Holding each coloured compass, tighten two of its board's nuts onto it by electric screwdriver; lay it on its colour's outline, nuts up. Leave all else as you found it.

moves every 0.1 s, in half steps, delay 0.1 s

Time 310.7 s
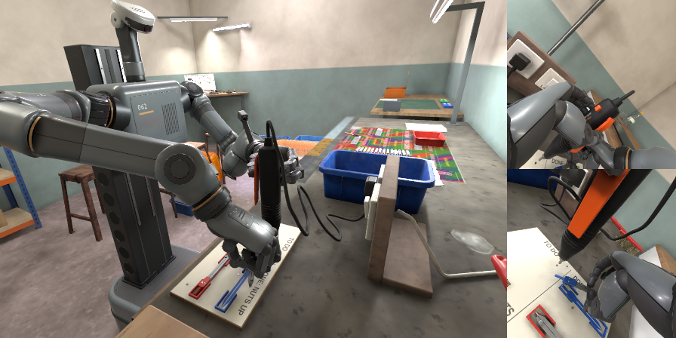C522 R494582337497600500596503473000t518532608i524552610m506545563r486543557e385512356 L504544359470503405405500530041t516482624i526425625m506425625r487461559e475571494

L498504502
hold
L500500502
L500498502
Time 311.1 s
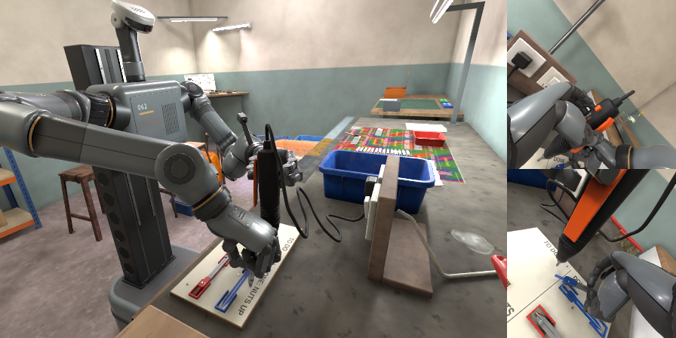C522 R494582337497600500596503473000t518532608i524552610m506545563r486543557e385512356 L504545359470503405405500530041t516482624i526425625m506425625r487461559e474571494

hold
hold
hold
hold
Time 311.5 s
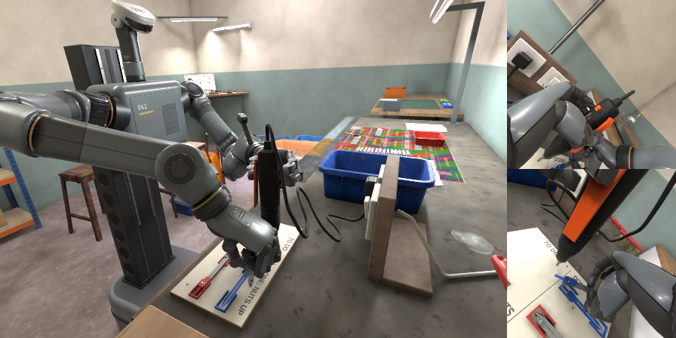C522 R494582337497600500596503473000t518532608i524552610m506545563r486543557e385512356 L505546359470503405405500530041t516482624i526425625m506425625r487461559e474571494

hold
hold
hold
hold
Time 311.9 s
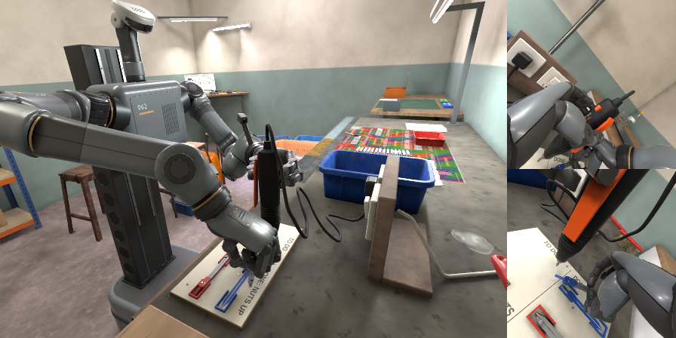C522 R494581337497600500596503473000t518532608i524552610m506545563r486543557e385512356 L504546359470503405405500530041t516482624i526425625m506425625r487461559e474571494

hold
hold
hold
hold
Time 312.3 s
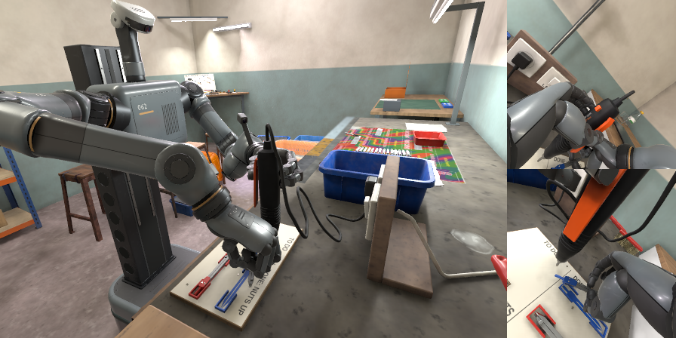C522 R494581337497600500596503473000t518532608i524552610m506545563r486543557e385512356 L504546359470503405405500530041t516482624i526425625m506425625r487461559e474571494

Rt502508497i499491493
L500498502
hold
L500500502
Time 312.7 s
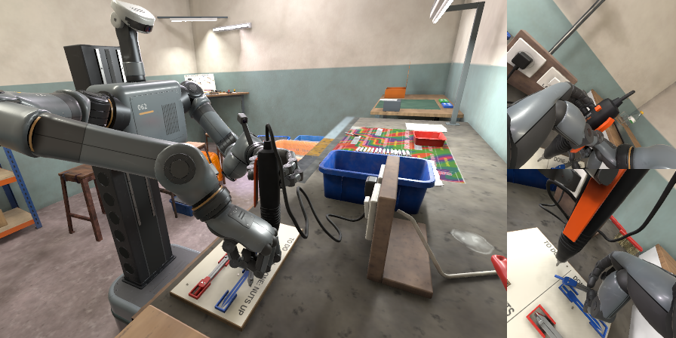C522 R494581337497600500596503473000t517532609i524551609m506545563r486543557e385512356 L505546359470503405405500530041t516482624i526425625m506425625r487461559e474571494

L500500500
L500502500
Rt503510494i500495498
Rt501511495 L498502502
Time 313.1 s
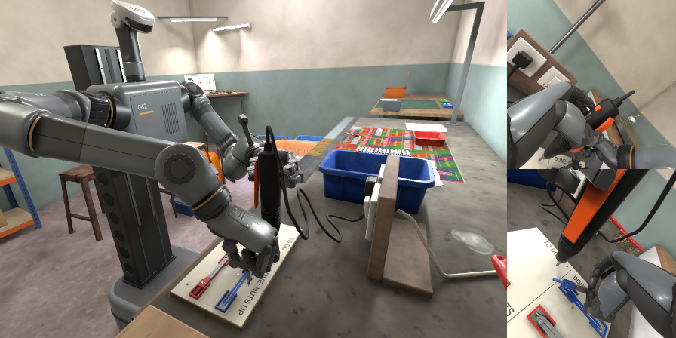C522 R494581337497600500596503473000t517532610i524545604m506545563r486543557e385512356 L505546359470503405405500530041t516482624i526425625m506425625r487461559e474571494

Rt501509496i500499502m500500502 L498502502
Rt500508497i500500501r500499501 L500502502
Rt501508497i500499500m500500502 L500502502
Ri500498499 L500498502
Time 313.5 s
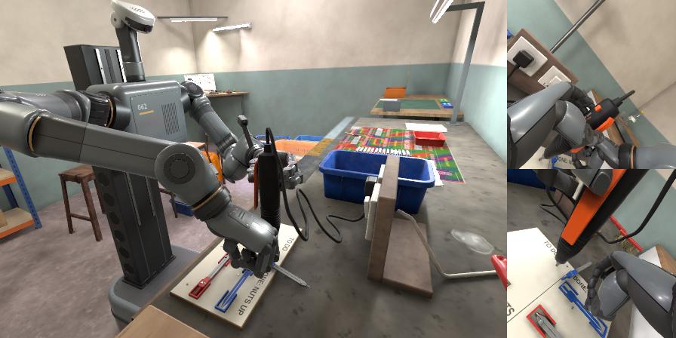C522 R494581337497600500596503473000t517536608i524547607m506545565r487542558e385512356 L505547359470503405405501530041t516482624i526425625m506425625r487461559e473572494

Rt502508496i500497498m500500499
Ri500496498r500501499
hold
hold
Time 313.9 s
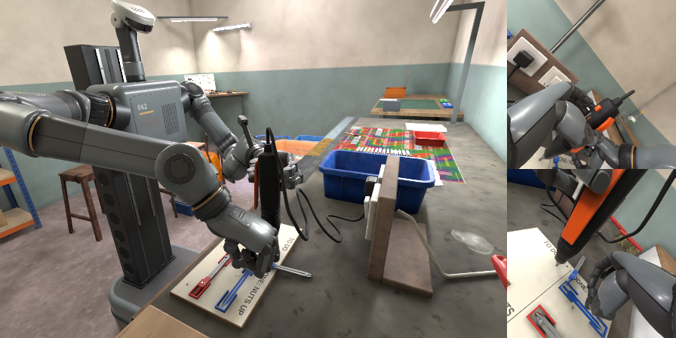C522 R494581337497600500596503473000t517537608i524548607m506545564r486543557e385512356 L505547359470503405405501530041t516482624i526425625m506425625r487461559e473572494

hold
Rt501505497i500497498m500501499r500500499 L498490500
Rt500501499i500501501 L498484500
Rm500500501r500499501 L498482500
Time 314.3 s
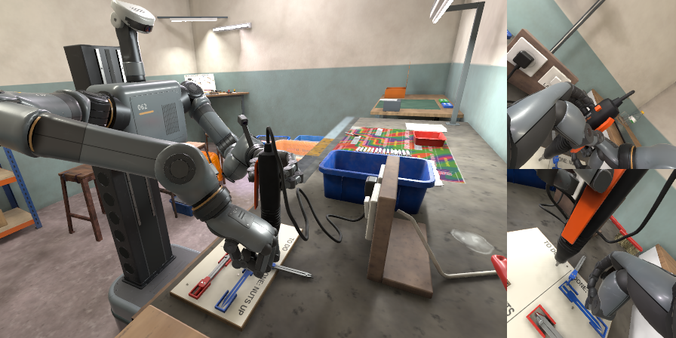C522 R494582337497600500596503473000t517537608i524548607m506545563r486543556e385512356 L505546359470503405405500530041t516482624i526425625m506425625r487461559e474571494

Rm500499503r500499503 L500484502
Ri500501500m500499504r500499504
hold
Rm500500502
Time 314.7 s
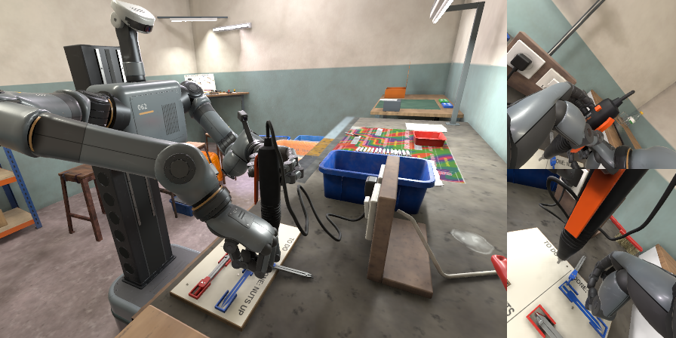C522 R494581337497600500596503473000t516537608i524549608m506544567r487542559e385512356 L505544359470503405405500530041t516482624i526425624m506425625r487461559e475571494

Rt501503498i500498499m500500502r500500501
Rt502506497i500495498m500500501
Rt502507497i500494497m500500498r500500498
Rt501502499i500499500m500500497
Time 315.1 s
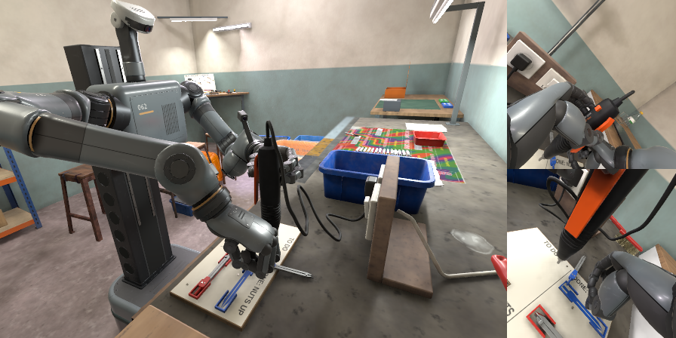C522 R494581337497600500596503473000t517538607i524548608m506544568r487542560e385512356 L505544359470503405405501530041t516482624i526425624m506425625r487461559e475571494

Rt501500500i500501500
Rm500500501r500500501
hold
Rt500501499m500500502r500500502
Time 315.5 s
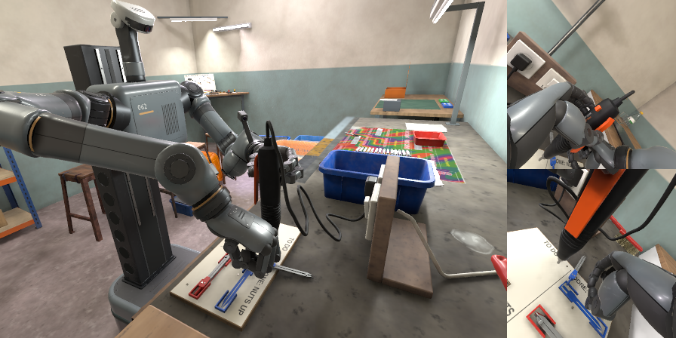C522 R494581337497600500596503473000t517537607i524550608m506544567r487542559e385512356 L505544359470503405405500530041t516482624i526425624m506425625r487461559e474571494

Ri500499500
hold
Rt501502500m500500501
Ri500499500
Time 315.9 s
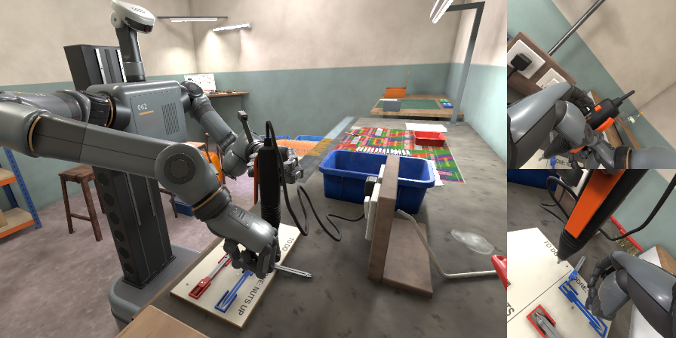C522 R494581337497600500596503473000t517537607i524549608m506544568r487542561e385512356 L505544359470503405405500530041t516482624i526425624m506425625r487461559e474571494

hold
hold
hold
hold
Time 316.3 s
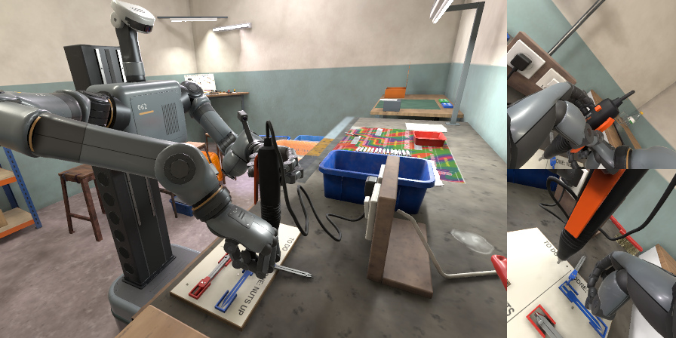C522 R494581337497600500596503473000t517538608i524549608m506544569r487542561e385512356 L505544359470503405405500530041t516482624i526425624m506425625r487461559e474571494

hold
hold
hold
hold
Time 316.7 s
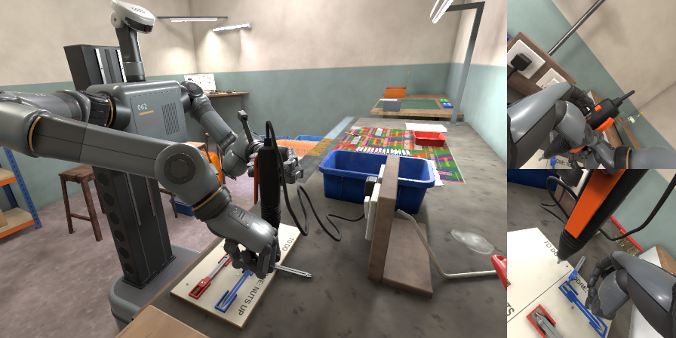C522 R494581337497600500596503473000t517538608i524549608m506544569r487542561e385512356 L505544359470503405405500530041t516482624i526425624m506425625r487461559e474571494

hold
hold
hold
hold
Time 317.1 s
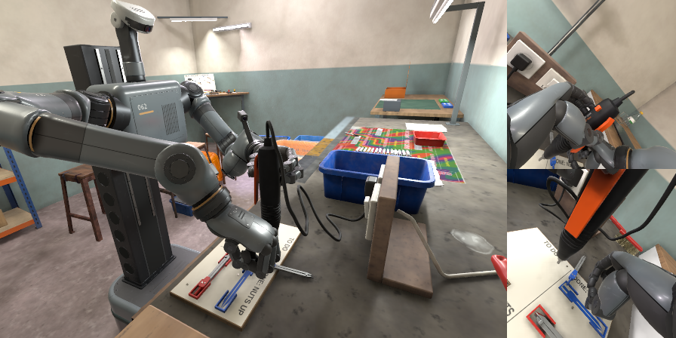C522 R494581337497600500596503473000t517538608i524549608m506544569r487542561e385512356 L505544359470503405405500530041t516482624i526425624m506425625r487461559e474571494

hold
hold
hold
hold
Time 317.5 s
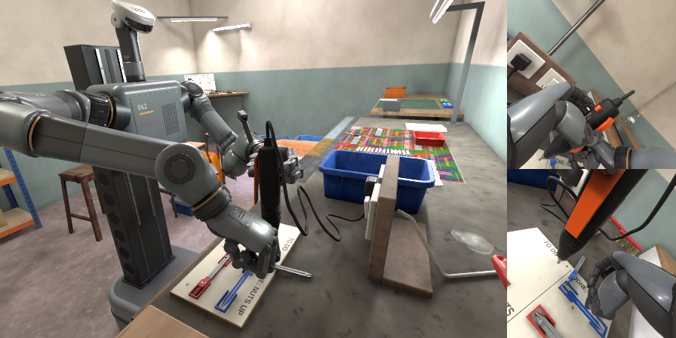C522 R494581337497600500596503473000t517538608i524549608m506544569r487542561e385512356 L505544359470503405405500530041t516482624i526425624m506425625r487461559e474571494

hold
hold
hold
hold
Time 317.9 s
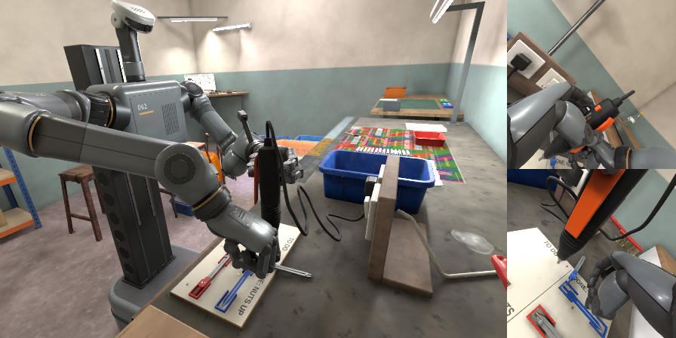C522 R494581337497600500596503473000t517538608i524549608m506544569r487542561e385512356 L505544359470503405405500530041t516482624i526425625m506425625r487461559e474571494

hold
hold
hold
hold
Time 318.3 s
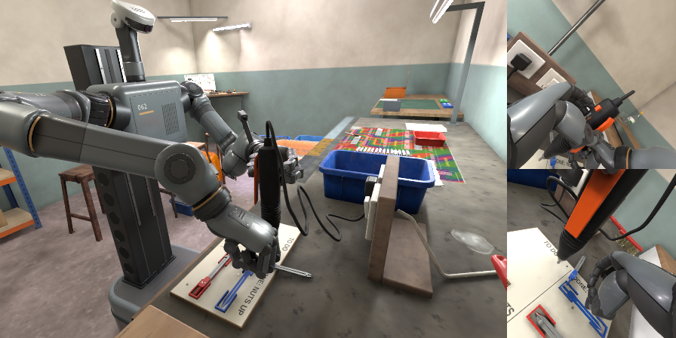C522 R494581337497600500596503473000t517538608i524549608m506544569r487542561e385512356 L505544359470503405405500530041t516482624i526425624m506425625r487461559e474571494

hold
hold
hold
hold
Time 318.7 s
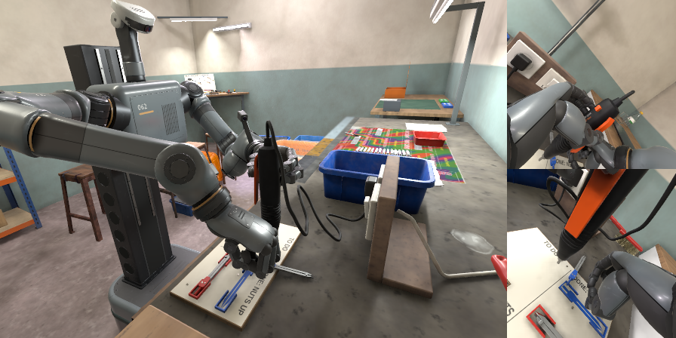C522 R494581337497600500596503473000t517538608i524549608m506544569r487542561e385512356 L505544359470503405405500530041t516482624i526425624m506425625r487461559e474571494

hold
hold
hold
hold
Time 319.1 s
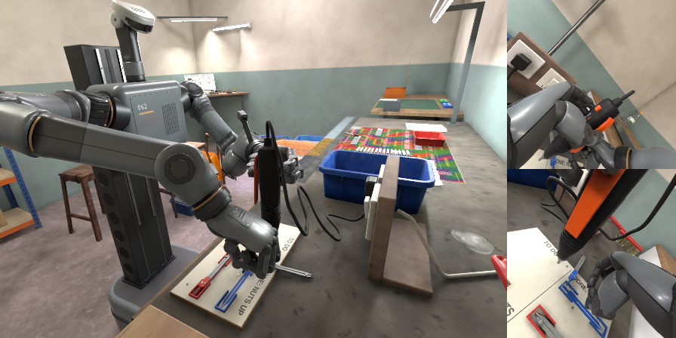C522 R494581337497600500596503473000t517538608i524549608m506544569r487542561e385512356 L505544359470503405405500530041t516482624i526425624m506425625r487461559e474571494

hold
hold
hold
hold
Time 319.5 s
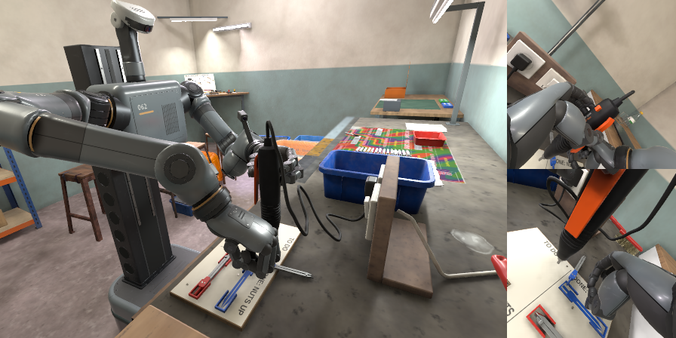C522 R494581337497600500596503473000t517538608i524549608m506544569r487542561e385512356 L505544359470503405405500530041t516482624i526425624m506425625r487461559e474571494

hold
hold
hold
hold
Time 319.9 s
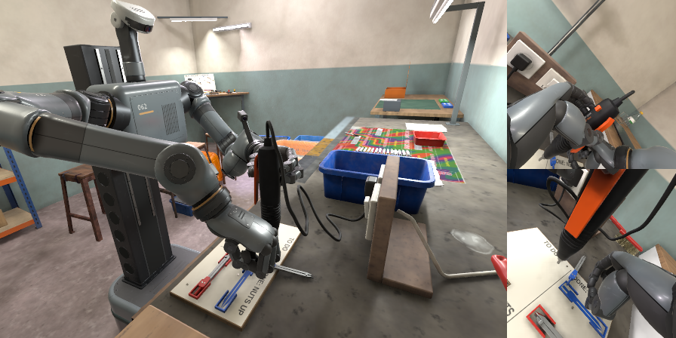C522 R494581337497600500596503473000t517538608i524549608m506544569r487542561e385512356 L505544359470503405405500530041t516482624i526425624m506425625r487461559e474571494

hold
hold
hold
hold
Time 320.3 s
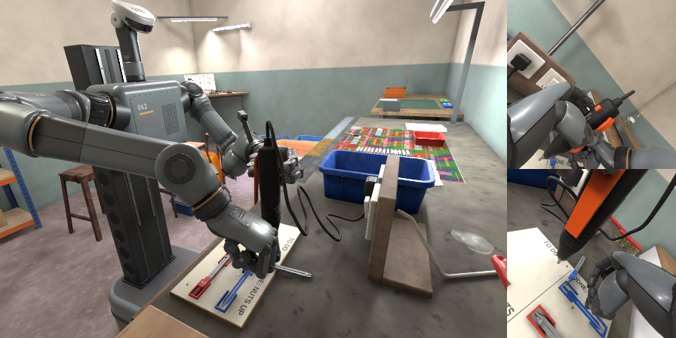C522 R494581337497600500596503473000t517538608i524549608m506544569r487542561e385512356 L505544359470503405405500530041t516482624i526425624m506425625r487461559e474571494

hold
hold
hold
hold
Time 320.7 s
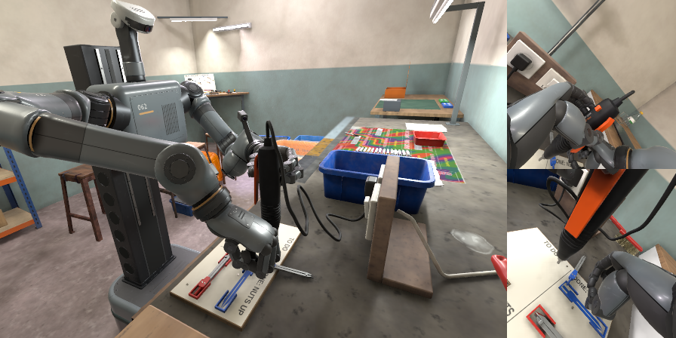C522 R494581337497600500596503473000t517538608i524549608m506544569r487542561e385512356 L505544359470503405405500530041t516482624i526425624m506425625r487461559e474571494

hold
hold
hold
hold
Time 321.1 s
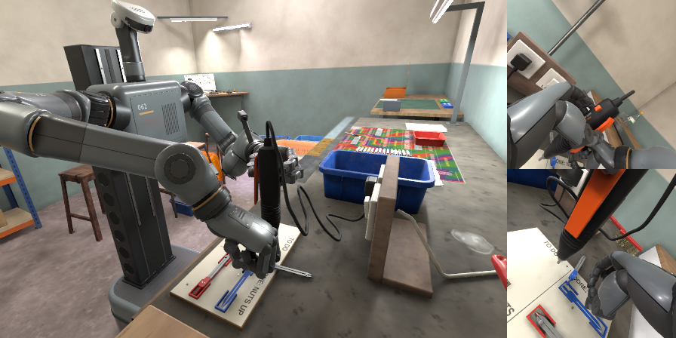C522 R494581337497600500596503473000t517538608i524549608m506544569r487542561e385512356 L505544359470503405405500530041t516482624i526425624m506425625r487461559e474571494

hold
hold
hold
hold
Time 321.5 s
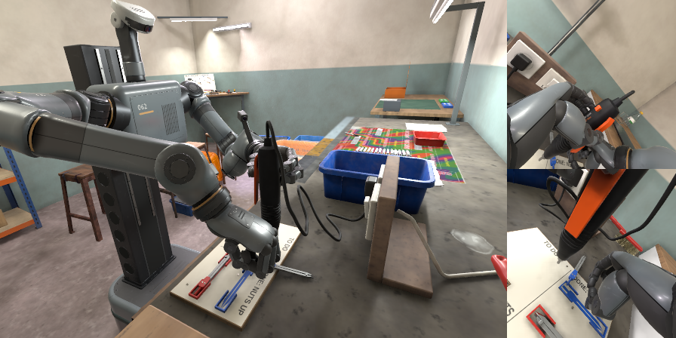C522 R494581337497600500596503473000t517538608i524549608m506544569r487542561e385512356 L505544359470503405405500530041t516482624i526425624m506425625r487461559e474571494

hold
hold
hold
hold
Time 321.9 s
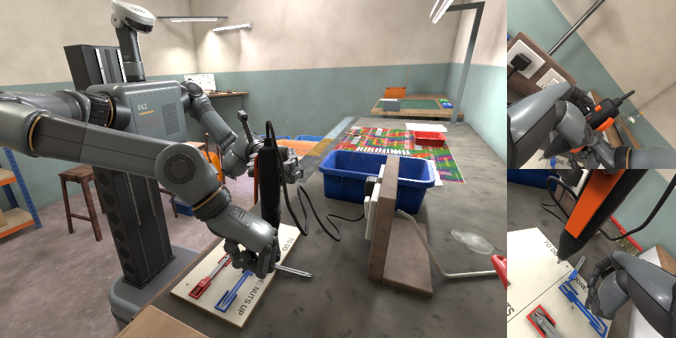C522 R494581337497600500596503473000t517538608i524549608m506544569r487542561e385512356 L505544359470503405405500530041t516482624i526425624m506425625r487461559e474571494

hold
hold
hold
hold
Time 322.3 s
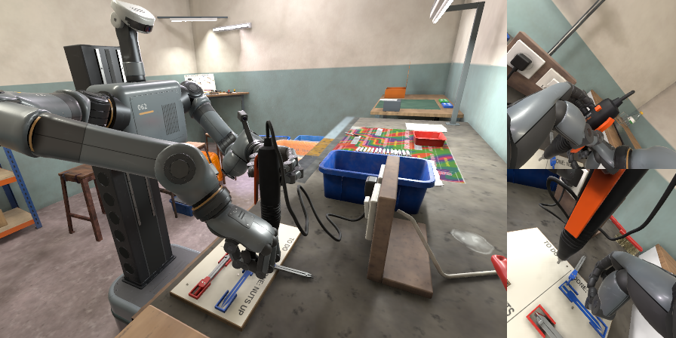C522 R494581337497600500596503473000t517538608i524549608m506544569r487542561e385512356 L505544359470503405405500530041t516482624i526425624m506425625r487461559e474571494

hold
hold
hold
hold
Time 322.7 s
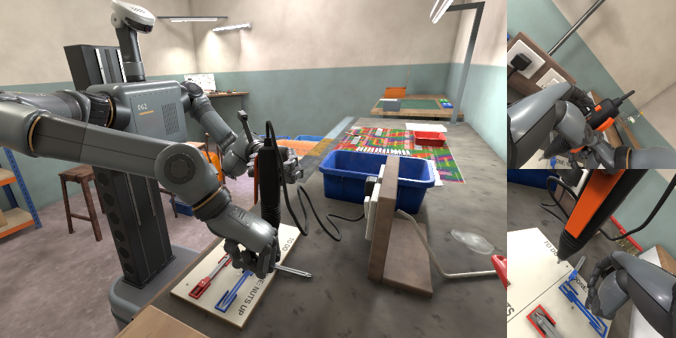C522 R494581337497600500596503473000t517538608i524549608m506544569r487542561e385512356 L505544359470503405405500530041t516482624i526425625m506425625r487461559e474571494

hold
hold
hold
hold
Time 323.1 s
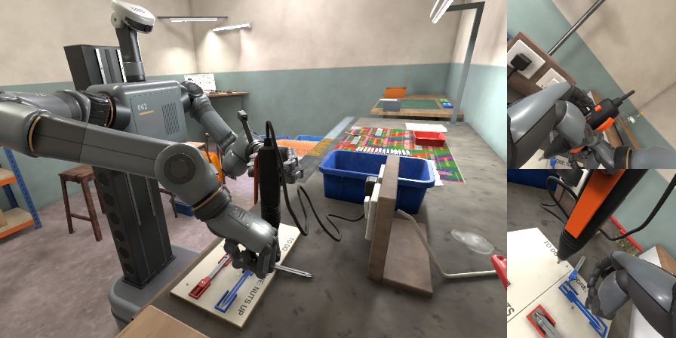C522 R494581337497600500596503473000t517538608i524549608m506544569r487542561e385512356 L505544359470503405405501530041t516482624i526425624m506425625r487461559e474571494

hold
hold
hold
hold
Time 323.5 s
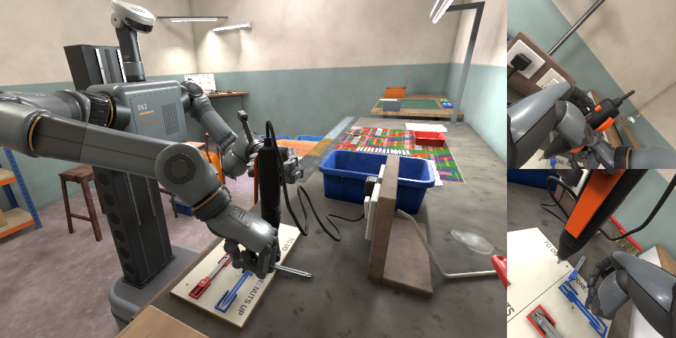C522 R494581337497600500596503473000t517538608i524549608m506544569r487542561e385512356 L505544359470503405405500530041t516482624i526425625m506425625r487461559e474571494

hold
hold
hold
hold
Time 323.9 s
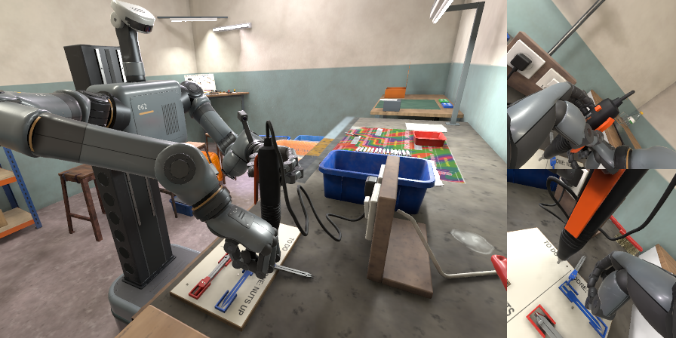C522 R494581337497600500596503473000t517538608i524549608m506544569r487542561e385512356 L505544359470503405405500530041t516482624i526425624m506425625r487461559e474571494

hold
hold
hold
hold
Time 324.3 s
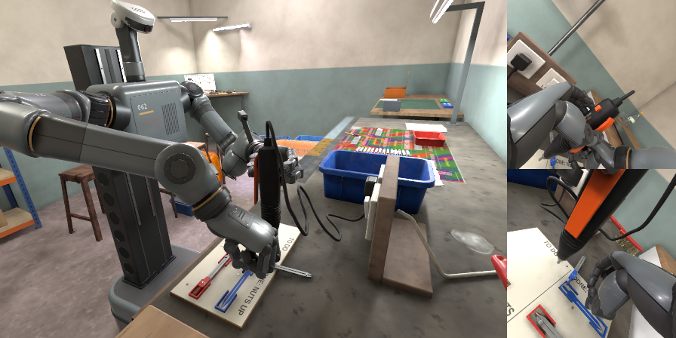C522 R494581337497600500596503473000t517538608i524549608m506544569r487542561e385512356 L505544359470503405405500530041t516482624i526425624m506425625r487461559e474571494

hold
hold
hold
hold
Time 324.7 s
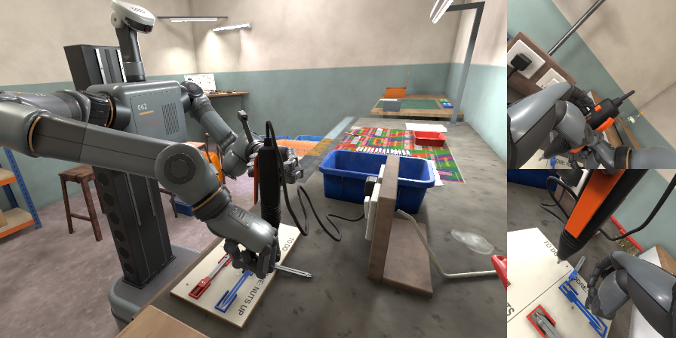C522 R494581337497600500596503473000t517538608i524549608m506544569r487542561e385512356 L505544359470503405405500530041t516482624i526425624m506425625r487461559e474571494

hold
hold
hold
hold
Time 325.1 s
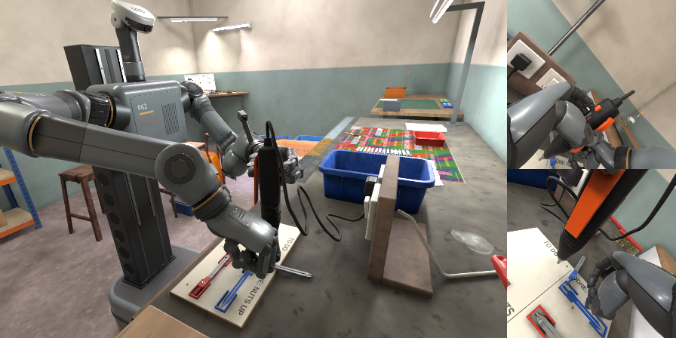C522 R494581337497600500596503473000t517538608i524549608m506544569r487542561e385512356 L505544359470503405405500530041t516482624i526425625m506425625r487461559e474571494

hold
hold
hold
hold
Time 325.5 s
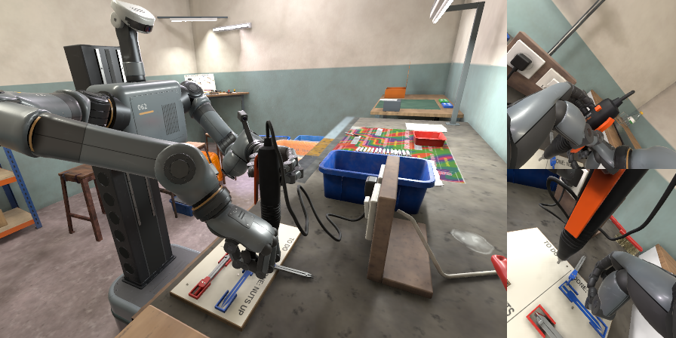C522 R494581337497600500596503473000t517538608i524549608m506544569r487542561e385512356 L505544359470503405405500530041t516482624i526425625m506425625r487461559e474571494

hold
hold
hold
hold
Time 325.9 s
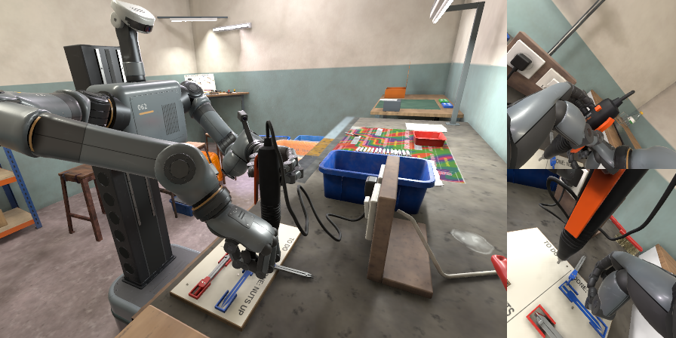C522 R494581337497600500596503473000t517538608i524549608m506544569r487542561e385512356 L505544359470503405405500530041t516482624i526425624m506425625r487461559e474571494

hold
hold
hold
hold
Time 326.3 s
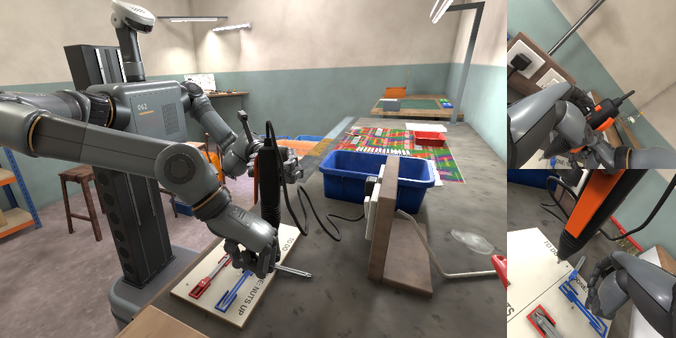C522 R494581337497600500596503473000t517538608i524549608m506544569r487542561e385512356 L505544359470503405405501530041t516482624i526425624m506425625r487461559e474571494

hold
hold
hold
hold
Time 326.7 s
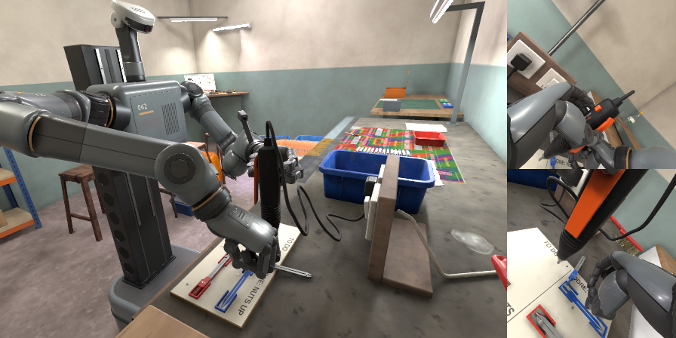C522 R494581337497600500596503473000t517538608i524549608m506544569r487542561e385512356 L505544359470503405405500530041t516482624i526425624m506425625r487461559e474571494

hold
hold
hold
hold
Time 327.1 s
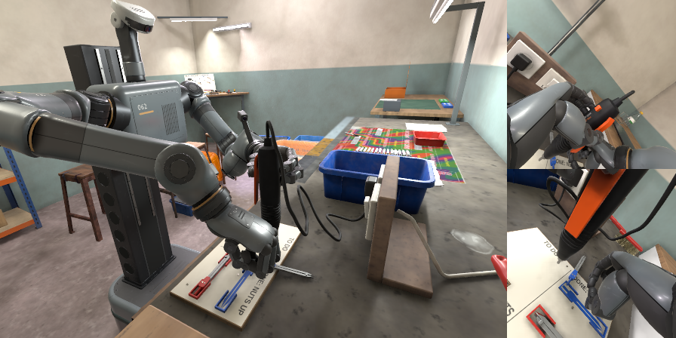C522 R494581337497600500596503473000t517538608i524549608m506544569r487542561e385512356 L505544359470503405405500530041t516482624i526425624m506425625r487461559e474571494

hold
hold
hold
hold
